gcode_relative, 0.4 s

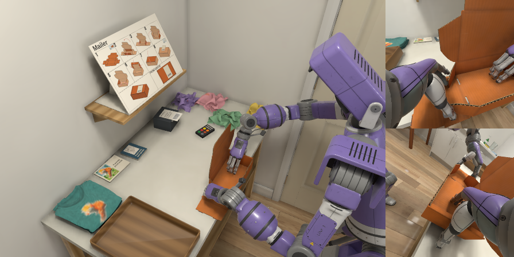R 490 -58 801, 1 -7 -100, -2 100 -7, 96, tips 15 -13 123, 21 106 124, 4 107 125, -13 107 122. L 481 167 817, 2 -52 -85, -100 -6 1, 81, tips 0 8 122, 22 -105 125, 4 -72 124, -13 -77 122. Base. Camera 143 932 1875, 41 -65 -64, -85 -53 1

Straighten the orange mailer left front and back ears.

T2 G91 G1 X-0.5 Y7.3 Z-1.4 A0.0 B0.0 C0.0 S76.8
T2 M100 (thumb) -5.1 -6.1 0.0
T2 M100 (middle) -0.1 0.8 0.9
